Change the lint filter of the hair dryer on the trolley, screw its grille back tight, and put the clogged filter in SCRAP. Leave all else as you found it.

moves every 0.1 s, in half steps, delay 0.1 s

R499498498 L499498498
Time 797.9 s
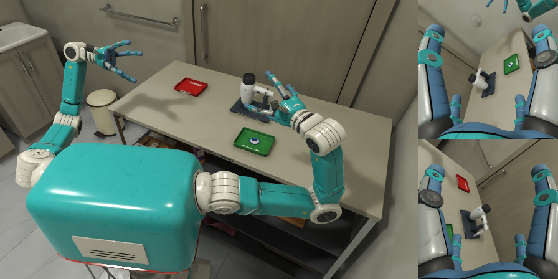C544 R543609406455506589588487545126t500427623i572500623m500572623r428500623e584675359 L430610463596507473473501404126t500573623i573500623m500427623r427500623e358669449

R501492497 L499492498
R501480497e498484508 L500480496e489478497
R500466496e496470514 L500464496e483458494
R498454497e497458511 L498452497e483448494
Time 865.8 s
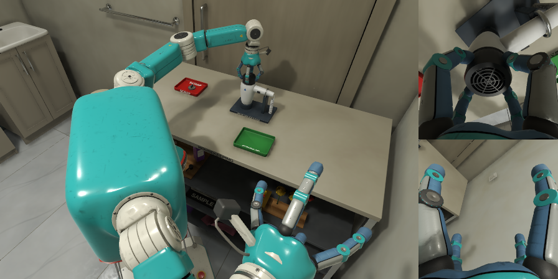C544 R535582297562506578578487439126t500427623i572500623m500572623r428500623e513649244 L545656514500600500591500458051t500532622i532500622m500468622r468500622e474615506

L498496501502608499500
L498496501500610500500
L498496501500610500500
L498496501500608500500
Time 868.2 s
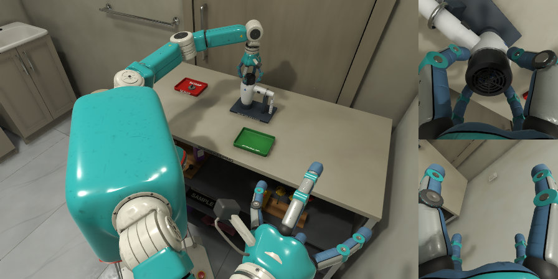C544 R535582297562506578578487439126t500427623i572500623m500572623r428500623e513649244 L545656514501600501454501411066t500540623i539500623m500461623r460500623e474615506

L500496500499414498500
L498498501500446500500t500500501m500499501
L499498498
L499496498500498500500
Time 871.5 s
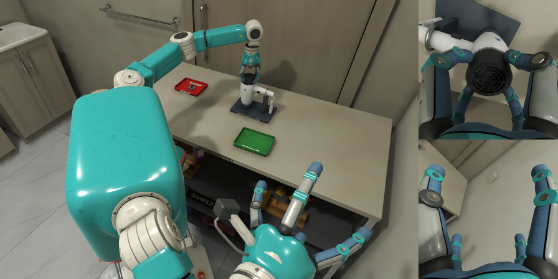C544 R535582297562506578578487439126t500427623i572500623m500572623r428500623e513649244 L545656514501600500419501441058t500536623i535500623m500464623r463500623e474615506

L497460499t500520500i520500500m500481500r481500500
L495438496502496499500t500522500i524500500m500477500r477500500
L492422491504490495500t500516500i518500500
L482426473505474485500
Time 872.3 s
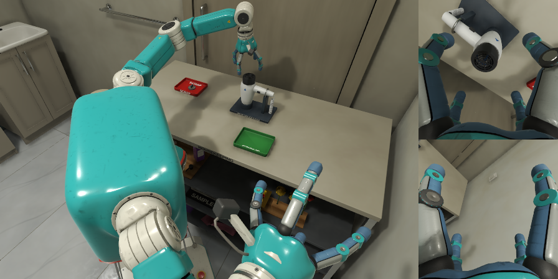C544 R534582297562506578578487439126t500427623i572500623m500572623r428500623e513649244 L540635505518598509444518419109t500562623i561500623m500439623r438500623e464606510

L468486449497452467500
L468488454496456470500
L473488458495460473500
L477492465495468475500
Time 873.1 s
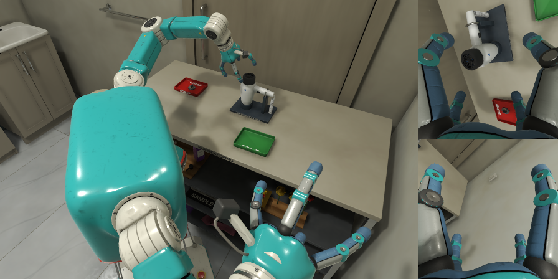C544 R534582297562506578578487439126t500427623i572500623m500572623r428500623e513649244 L530631489547585523503524403109t500562623i561500623m500439623r438500623e447604515

hold
L500498500500500500500
hold
hold
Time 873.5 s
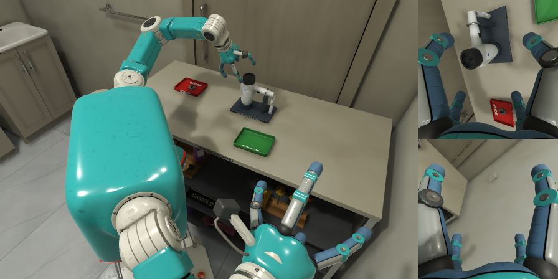C544 R535582297562506578578487439126t500427623i572500623m500572623r428500623e513649244 L529631488548585524506524403109t500562623i561500623m500439623r438500623e446604515

hold
hold
hold
hold
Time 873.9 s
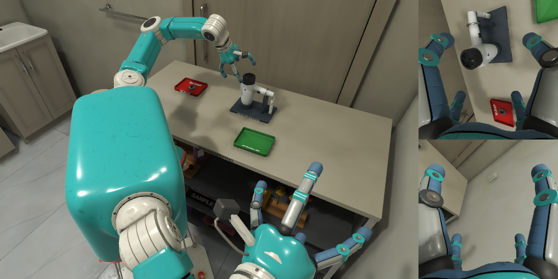C544 R535582297562506578578487439126t500427623i572500623m500572623r428500623e513649244 L529631488548585524505524403109t500562623i561500623m500439623r438500623e446604515

hold
hold
hold
hold
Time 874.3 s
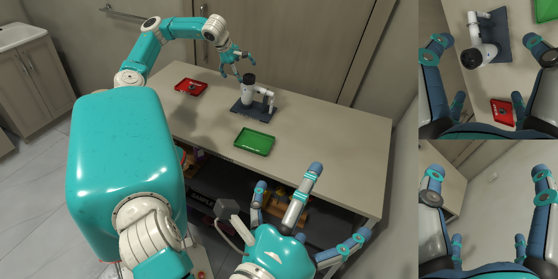C544 R535582297562506578578487439126t500427623i572500623m500572623r428500623e513649244 L529631488548585524505524403109t500562623i561500623m500439623r438500623e446604515

done
